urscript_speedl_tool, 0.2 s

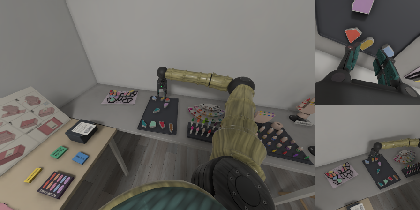R 39 521 814, 1 96 26, -100 0 4, 46. Base. Head -39 39. Camera 1389, 0 62 78, 100 0 0

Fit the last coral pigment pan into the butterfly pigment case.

speedl(in_tool([0.055, -0.121, 0.000, -0.28, -0.15, -0.98]), a=5)
rq_move(150)
set_base([0.000, 0.000, 0.00])
set_head([0.00, 0.00])
